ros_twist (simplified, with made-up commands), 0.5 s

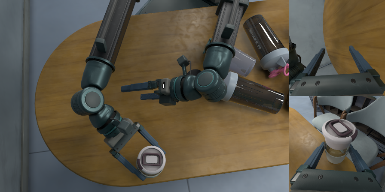R 853 356 104, 4 85 -53, 100 -5 0, 73. L 716 196 91, 36 -73 -59, -39 46 -80, 80. Camera 943 400 868, -28 -21 -93, -60 80 0

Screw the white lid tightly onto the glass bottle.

right_twist: {linear: {x: 0.000, y: 0.001, z: -0.026}, angular: {x: 0.00, y: 0.00, z: 0.00}}
right_gripper: {position: 0.080}
left_twist: {linear: {x: 0.000, y: 0.000, z: -0.025}, angular: {x: 0.00, y: 0.00, z: 0.00}}
left_gripper: {position: 0.080}
